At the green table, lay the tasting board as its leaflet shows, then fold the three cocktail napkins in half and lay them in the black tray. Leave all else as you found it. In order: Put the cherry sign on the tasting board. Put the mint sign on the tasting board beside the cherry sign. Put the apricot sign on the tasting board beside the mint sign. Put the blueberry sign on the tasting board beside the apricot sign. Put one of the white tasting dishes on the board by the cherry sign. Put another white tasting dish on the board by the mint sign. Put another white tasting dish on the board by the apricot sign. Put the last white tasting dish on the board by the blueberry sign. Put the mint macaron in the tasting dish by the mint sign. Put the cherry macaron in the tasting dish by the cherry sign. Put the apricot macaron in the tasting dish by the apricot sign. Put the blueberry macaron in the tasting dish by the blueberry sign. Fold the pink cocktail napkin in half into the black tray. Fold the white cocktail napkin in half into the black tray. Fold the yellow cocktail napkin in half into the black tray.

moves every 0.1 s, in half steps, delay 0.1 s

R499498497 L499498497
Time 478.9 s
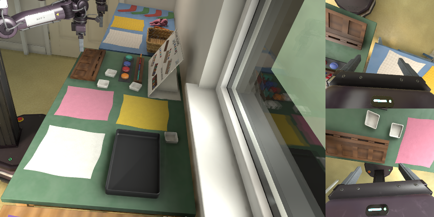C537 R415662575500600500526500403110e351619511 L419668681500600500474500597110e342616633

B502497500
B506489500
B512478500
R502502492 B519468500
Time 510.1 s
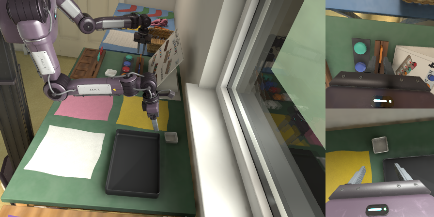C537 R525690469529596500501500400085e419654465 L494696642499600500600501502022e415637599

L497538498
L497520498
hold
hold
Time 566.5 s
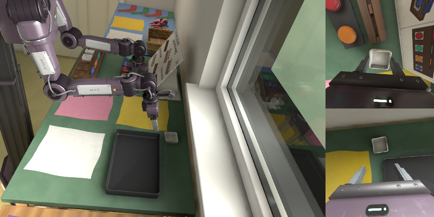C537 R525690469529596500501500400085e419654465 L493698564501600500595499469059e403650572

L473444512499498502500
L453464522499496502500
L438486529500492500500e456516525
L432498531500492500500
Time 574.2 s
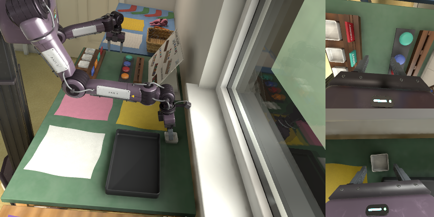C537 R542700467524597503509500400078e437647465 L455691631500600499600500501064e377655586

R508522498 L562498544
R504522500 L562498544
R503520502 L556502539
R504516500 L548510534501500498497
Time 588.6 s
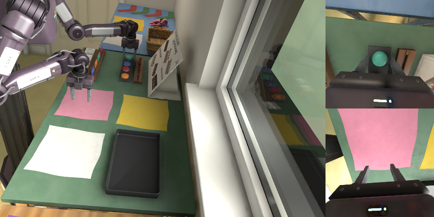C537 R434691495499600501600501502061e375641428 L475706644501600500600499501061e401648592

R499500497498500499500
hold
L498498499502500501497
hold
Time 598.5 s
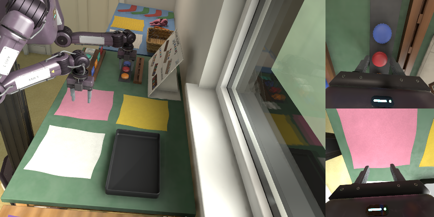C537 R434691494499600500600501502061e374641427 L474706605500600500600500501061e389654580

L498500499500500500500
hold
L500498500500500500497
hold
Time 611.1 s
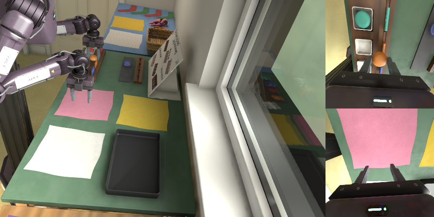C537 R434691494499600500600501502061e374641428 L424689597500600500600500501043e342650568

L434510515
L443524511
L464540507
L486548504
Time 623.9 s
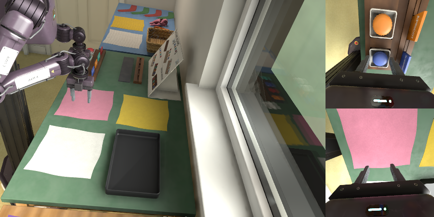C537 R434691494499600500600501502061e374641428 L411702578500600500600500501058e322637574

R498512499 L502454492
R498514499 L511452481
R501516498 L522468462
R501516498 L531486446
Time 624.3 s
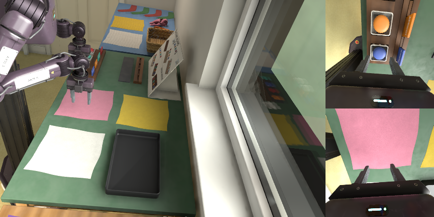C537 R434694494499600500600501502061e373641429 L413692575500600500600500501061e325639584

R501516498 L536496440
R501518498 L537500438
R500518500 L536500436
R500516500 L535498435
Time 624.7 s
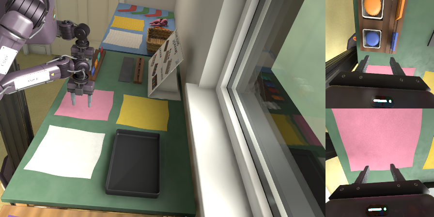C537 R435698493499600500600501502061e371641430 L421692562500600501600500501061e338646591

R498516499 L535498437
R499518497 L535500437e565528491
R499518497 L534504436
R498516499 L533510441
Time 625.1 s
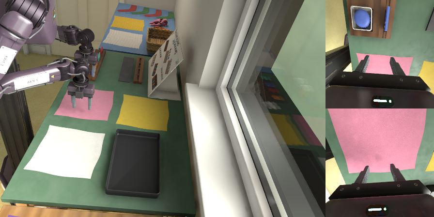C537 R435702493499600500600501502061e370642432 L429692548500600501600500501061e353652590

R500516500 L528528451
R500516500 L518546464
R498516499 L508556482
R498514499 L500556496
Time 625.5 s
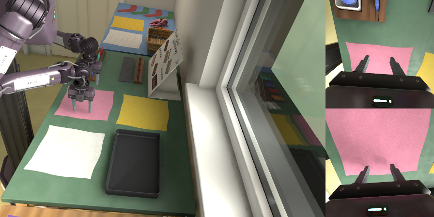C537 R435706493499600500600501502061e369642434 L434698539500600501600500501061e359654586

R498510499 L497544501
R500506500 L497532501
R500506500 L500520500
R499508502 L498512499
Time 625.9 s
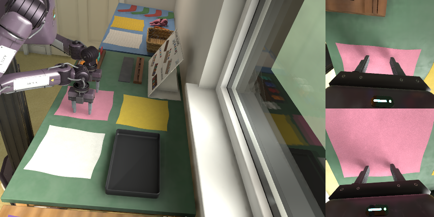C537 R435709493499600500600501502061e368642435 L434709538500600500600500501061e357654584

R497508501 L497508501
R498506499 L497506501
R498506499500500500497 L497506501500500500497
R498508499 L497508501500500500496
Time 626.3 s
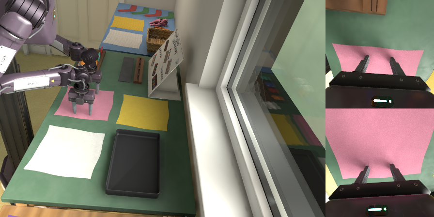C537 R435710493500600500600500502061e368642436 L435710538500600500600500501061e357654584

L497508501500500500509
R498508499500500500508
hold
L499508502
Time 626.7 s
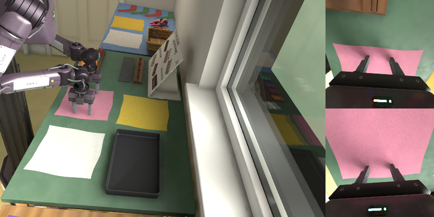C537 R435710493500600500600500502059e368642436 L435710538500600500600500501059e357654584

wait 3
R498506499500500500493 L499506502500500500494
R498504499
R498504499500500500492 L499506502500500500492
hold
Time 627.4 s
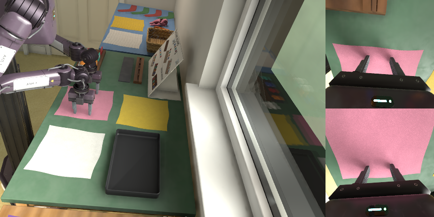C537 R435710493500600501600500501059e368642436 L435710538500600500600500501057e357654584

L497504501500500500497
R498504499500500500497
hold
R498504499500500500493 L499506502500500500493
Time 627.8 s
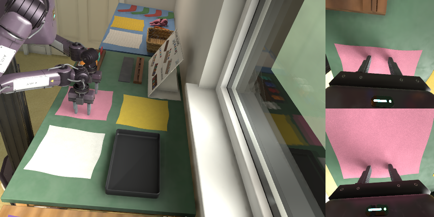C537 R435710493500600501600500501049e368642436 L435710538500600500600500501050e357654584

hold
R498504499500500500496 L499504502500500500495
hold
R500504500500500500493 L499506502500500500493
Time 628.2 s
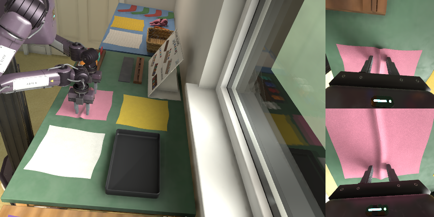C537 R435710493500600501600500501040e367642436 L435710538500600500600500501039e357654584

hold
R498504499500500500495 L497504501500498500495
hold
L499506502500500500500
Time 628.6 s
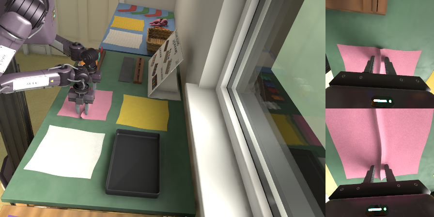C537 R435710493500600501600500501029e367642436 L435710538500600500600500502028e357654584

R498504499499500502494 L499506502500500500494
hold
hold
R498504499500500500495 L499504502500500500495
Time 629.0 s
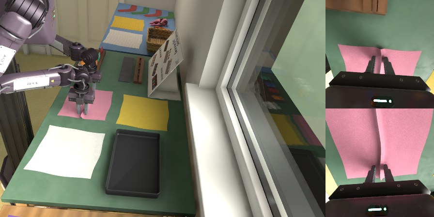C537 R435710493499600500600501501023e368642436 L435710538500600500600500502023e357654584

hold
hold
R497504501500500500494 L497506501500500500494
hold
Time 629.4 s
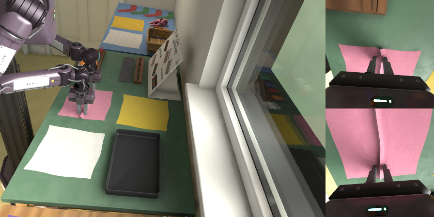C537 R435710493500600500600500501013e368642436 L435710538500600500600500501014e357654584

hold
R497504501500500500496 L499504502500500500495
hold
R498504499
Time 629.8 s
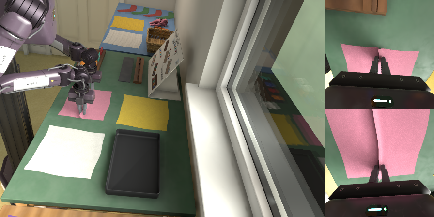C537 R435710493500600500600500501009e368642435 L435710538500600500600500501008e357654584

R498504499500500500497 L497506501500500500497
hold
R500504500500500500497 L497504501500500500497
hold
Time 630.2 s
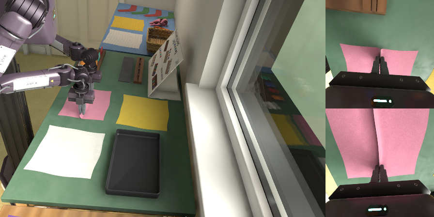C537 R435710493500600500600500501002e368642435 L435710538501600500600499501002e357654584

hold
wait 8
R500496500 L497498501
R500488500e497496498 L497490501
R500480500e498496495 L499480502
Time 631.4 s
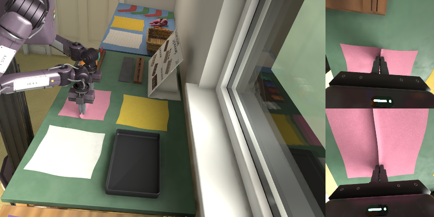C537 R435709493500600500600500501002e368642435 L435709538500600500600500501002e357654584

R500472500500498500500e502496492 L499472502
R499466502e507498488 L499466502501498498500
R501462503499498497500e509498484 L499462502
R502458501e509498484 L499458502501500498500
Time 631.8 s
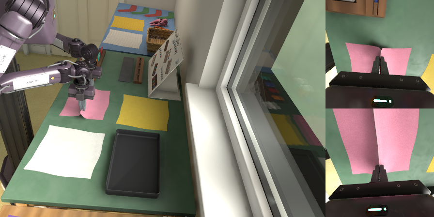C537 R436703493500600500600500502002e368641434 L435703538501600500600499502002e358654585

R502456501e511500488 L500454500
R502456504501500498500 L501454503501498498500
R507456504 L504456505
R511458509499498497500 L508460509499498497500
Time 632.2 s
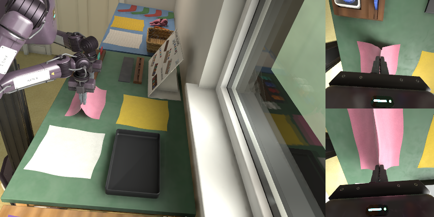C537 R437693494502600501600498503002e371641431 L435693539502600500600498503002e360654587

R515462513 L513462514499498497500
R523466516501494494500e523516513 L516466516501496494500
R530472519501490489500e525516512 L517470519501492489500
R535476524500490488500 L519476522501490487500
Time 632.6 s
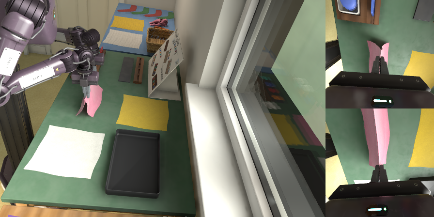C537 R442685497507600501600493507002e377645432 L439685542507600501600493507002e362654588

R535480527500492488500 L522480526501490489500
R538482526501492489500 L524484527501492489500
R538484526503492490500 L525484525501492489500
R535484527503492490500 L525484525501490489500
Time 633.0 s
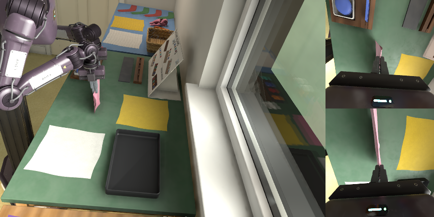C537 R450681502514599502598486513002e384648434 L444681547514599502598486512002e363654591

R537482528501492489500 L525484525501490489500
R538484526501492489500 L525484525501492489500e512496516
R538484526501490489500 L525484525503492490500e513496517
R534484526502492492500 L523484524503492490500e512496511
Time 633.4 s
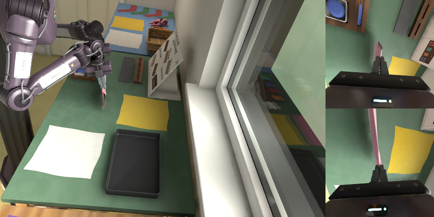C537 R459678508521598504596479518002e391651439 L450678553521598504596478519002e365653594

R530486524502494492500 L520484521502492492500e510498510
R528486520502494492500 L518486517501494494500e508498509
R523488516502494492500 L514490515501496494500e507498508
R518492513501496494500 L510492510501496494500
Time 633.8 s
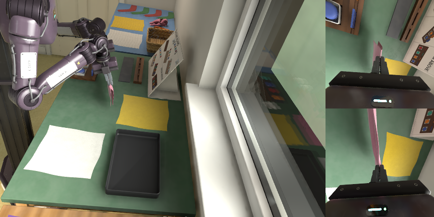C537 R466674514526596507593473523002e398653444 L455675558527596507593472524002e367653597

R511494509500496496500 L507494508
R504496505 L502496504501498498500
hold
R498498499
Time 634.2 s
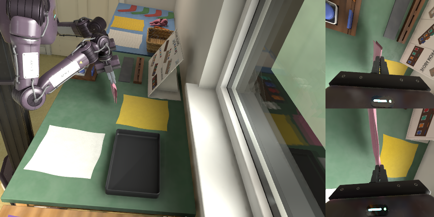C537 R468674515528596508592471525002e400654445 L456674559529596508592470525002e368652597

hold
hold
hold
R497500501
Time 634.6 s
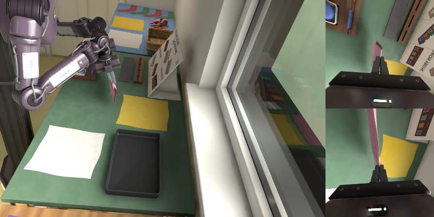C537 R468674515528596508592471525002e400654445 L456674559529595508592470525002e368652598

hold
hold
hold
hold
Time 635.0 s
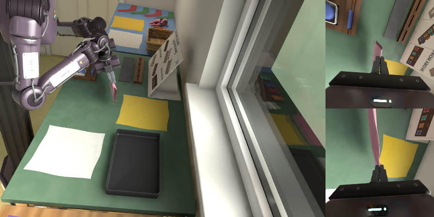C537 R468674515528596508592471525002e400654445 L456674559529596508592470525002e368652598

hold
hold
hold
hold
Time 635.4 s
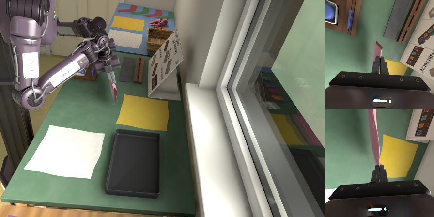C537 R468674515528596508592471525002e400654445 L456674559529596508592470525002e368652598

hold
B500499499
B500494492
B499485479
L498498495 B498475465
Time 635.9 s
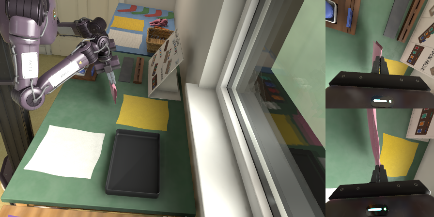C537 R468674511528596506593471523002e398654441 L458674554529596506593470522002e371652595

B497465452
B496457441
B495452434
B495449430
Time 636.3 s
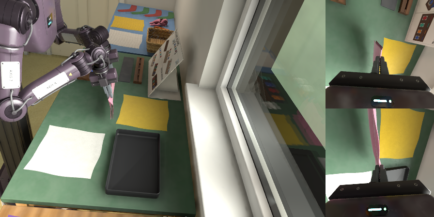C537 R469674480529596503595471509002e391654426 L465674525529596503595470509002e383652582

B494449428
B494450430
B495454435
B496460444
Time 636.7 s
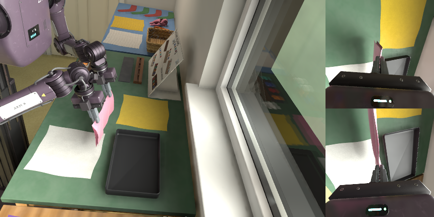C537 R461674437529596497595471488002e374654401 L467674482529596497595470488002e399652555

B497468454
B498477467
B500487482
hold
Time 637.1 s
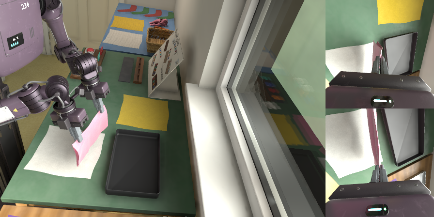C537 R452674413528596493593471476002e359654386 L464674456529595493592470476002e407652535

hold
hold
hold
hold
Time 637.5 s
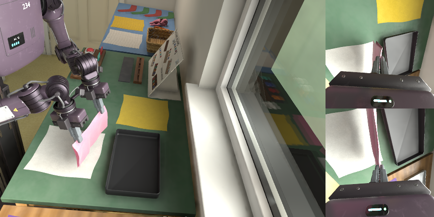C537 R453674414528596493593471476002e359654386 L465674457529596492593470476002e407652535

hold
hold
hold
hold
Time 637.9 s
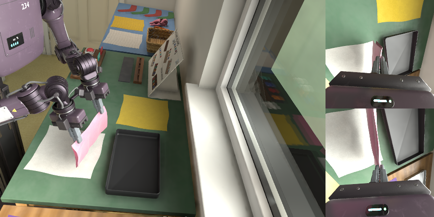C537 R453674413528596493593471476002e359654386 L464674457529595493592470476002e407652535

hold
hold
hold
hold
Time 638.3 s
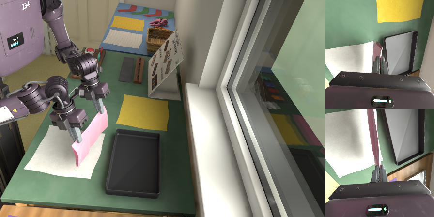C537 R453674413528596493593471476002e359654386 L464674457529595493592470476002e407652535

hold
R508496498500498500500 L504496498500498500500
R518492494500496498500 L512492496500496500500
R528490492500496498500 L520490494500494500500
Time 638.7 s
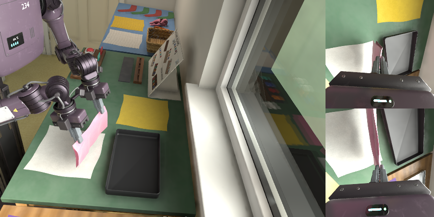C537 R455673413529596493593471478002e360654388 L466673456529596493593471478002e408653533

R536488490500494500500 L524488494500494500500
R542488488500492500500 L530486492500492500500
R548486488498490498500 L536486490500490500500
R554486488498490500500 L540488490500492500500
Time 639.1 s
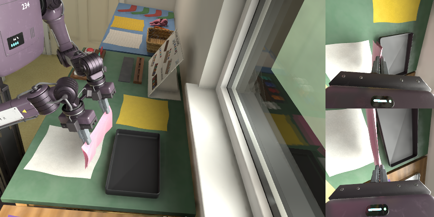C537 R463671411529596495594471482002e366656393 L472671455529596495594471482002e411653529

R556488488500492500500 L542488490500492498500
R558492490500492498500 L546490492500492498500
R558494492500494498500 L546494494500492500500
R556496492500494500500 L546498494500494500500
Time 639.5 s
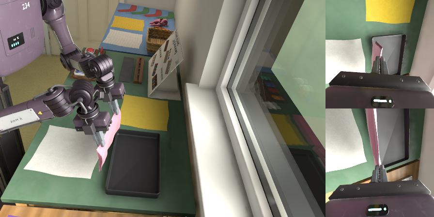C537 R478669408529596497595471489002e380656399 L483669453529596497595471489002e418653520

R556498492500494500500 L548498494500496498500
R556498494500496498500 L550498496500496498500
R558498494500496498500 L548500496498494500500
R558498494500494498500 L548500496498494500500
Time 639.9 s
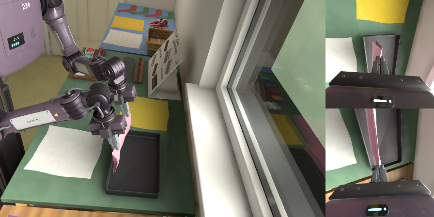C537 R489669407529596498595471492002e389654401 L493669451529596498595471492002e422653516

R556498494 L550498494500496498500
R556500494498496500500 L550498494500496498500
R556500494498494500500 L548498494500494498500
R556498494500494498500 L548498494500494498500
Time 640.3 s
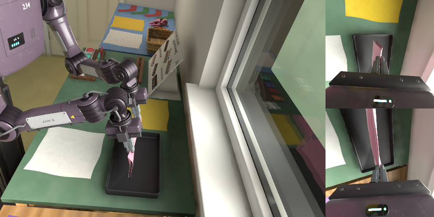C537 R502670405529596498596471496002e400650402 L504669450529596498595471496002e427651510

R556498494500494498500 L548500496500494500500
R556502494500494498500 L546504496500494500500
R554508494500494498500 L544508494500494498500
R542520496 L538520496
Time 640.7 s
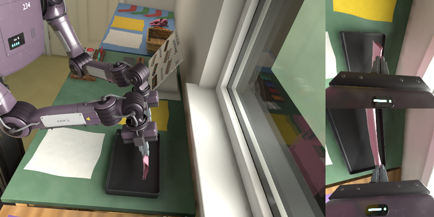C537 R515670404529596500596471500002e411644403 L515670449529596500596471500002e433648504

R530528498 L528528498
R514532498 L514532500
R504530498500500500500 L504530500
R498526500 L500524500
